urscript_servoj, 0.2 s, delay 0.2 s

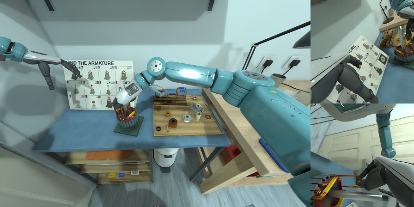R joints 98 23 -85 85 129 -49 -97, 521 67 999, 36 52 -78, -67 72 17, 0, tips 15 40 124, 16 55 125, 6 45 62. L joints 103 33 -63 39 101 -84 -39, 666 290 1067, -5 -14 -99, -68 73 -7, 96, tips 15 12 123, 21 -106 124, 4 -106 125. Torso joints 243. Base. Head -12 42. Camera 177 -17 1303, 73 -15 -67, -21 -98 0
servoj([1.7053, 0.4035, -1.4908, 1.4830, 2.2581, -0.8514, -1.6905]) # right
rq_move(255) # right
set_thumb([0.015, 0.040, 0.124]) # right
set_index([0.016, 0.055, 0.125]) # right
set_middle([0.006, 0.045, 0.062]) # right
servoj([1.8060, 0.5844, -1.0917, 0.6737, 1.7606, -1.4588, -0.6749]) # left
rq_move(0) # left
set_thumb([0.015, 0.012, 0.123]) # left
set_index([0.021, -0.106, 0.124]) # left
set_middle([0.004, -0.106, 0.125]) # left
set_torso([0.243])
set_base([0.000, 0.000, 0.0000])
set_head([-0.2095, 0.7338])

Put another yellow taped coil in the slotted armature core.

servoj([1.6857, 0.4037, -1.4902, 1.4782, 2.2498, -0.8491, -1.7049]) # right
rq_move(254) # right
set_thumb([0.016, 0.047, 0.122]) # right
set_index([0.017, 0.049, 0.123]) # right
